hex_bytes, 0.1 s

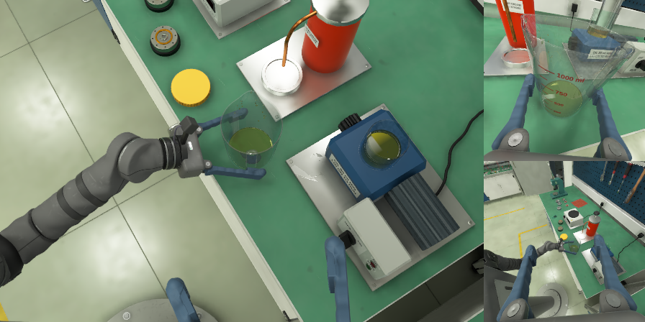R 12 458 44, -18 52 84, 97 -7 24, 124. L 14 1029 373, 90 36 24, 26 -1 -96, 124. Camera 1069, 0 95 31, 100 0 0

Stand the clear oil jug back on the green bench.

8008008008008008000007F88057F3800800800000
